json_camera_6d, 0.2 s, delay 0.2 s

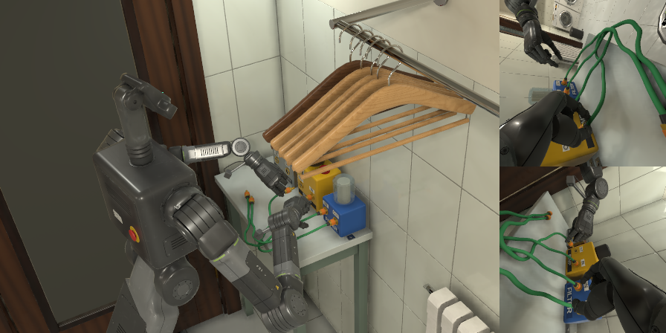R 176 170 1954, 56 42 72, -18 -78 60, 19, tips 15 23 124, 15 71 125, 6 44 74, -10 40 66, -21 39 60. L 118 88 2164, 60 49 63, -42 -47 77, 0, tips 17 -34 124, 27 -53 126, 7 -45 63, -10 -43 56, -22 -42 51. Base. Camera 2163, -10 -82 -56
{"right": {"position": [0.176, 0.170, 1.954], "rotation": [-0.809, 0.462, 0.363, -0.178, -0.782, 0.597], "gripper": 0.019, "thumb": [0.015, 0.023, 0.124], "index": [0.015, 0.071, 0.125], "middle": [0.006, 0.044, 0.074], "ring": [-0.010, 0.040, 0.066], "little": [-0.021, 0.039, 0.060]}, "left": {"position": [0.118, 0.088, 2.164], "rotation": [-0.677, 0.731, 0.081, -0.420, -0.475, 0.774], "gripper": 0.000, "thumb": [0.017, -0.034, 0.124], "index": [0.027, -0.053, 0.126], "middle": [0.007, -0.045, 0.063], "ring": [-0.010, -0.043, 0.056], "little": [-0.022, -0.042, 0.051]}, "base": [0.000, 0.000, 0.000]}

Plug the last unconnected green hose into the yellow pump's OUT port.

{"right": {"position": [0.175, 0.170, 1.954], "rotation": [-0.809, 0.462, 0.364, -0.178, -0.783, 0.596], "gripper": 0.019, "thumb": [0.015, 0.023, 0.124], "index": [0.015, 0.071, 0.125], "middle": [0.006, 0.044, 0.074], "ring": [-0.010, 0.040, 0.065], "little": [-0.021, 0.039, 0.060]}, "left": {"position": [0.122, 0.087, 2.165], "rotation": [-0.679, 0.730, 0.074, -0.423, -0.472, 0.773], "gripper": 0.000, "thumb": [0.017, -0.051, 0.119], "index": [0.020, -0.036, 0.118], "middle": [0.007, -0.045, 0.063], "ring": [-0.011, -0.043, 0.056], "little": [-0.022, -0.042, 0.051]}, "base": [0.000, 0.000, 0.000]}
